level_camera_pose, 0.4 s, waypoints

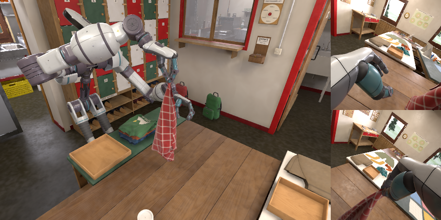R 23 291 776, 18 98 -9, 89 -20 -42, 0, tips 19 51 153, 30 63 155, 6 61 153. L 126 637 1007, -9 58 -81, -100 -1 10, 44, tips 22 -26 154, 30 -90 155, 6 -90 154. Base. Camera 902, 1 51 86, 100 -2 0
R506573444518598491589480458000t500500500i500500500m500500500 L532659502491558419400499510044t500500500i500500500m500500500 B500500500

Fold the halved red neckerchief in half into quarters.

R506571445519598496596480479000t504517494i500487494m500496498 Lt499500500
